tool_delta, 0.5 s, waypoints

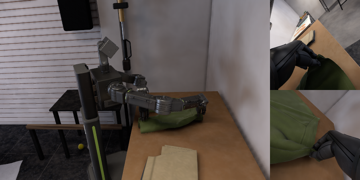R 382 824 1246, 1 100 3, 31 -3 95, 1, tips 12 30 105, 15 44 106, 4 44 106, -11 39 103, -24 40 92. L -13 792 1192, 1 98 -18, -1 18 98, 0, tips 12 -34 106, 17 -46 106, 4 -43 106, -11 -38 103, -23 -40 92. Base. Camera 888, -3 43 90, 100 8 0

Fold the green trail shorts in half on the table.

R507537472500499504499t504527488i502487494m500492496r500500500l500501500 L506549445500502506500t503471487i499517493m500509495r500499500l500499500
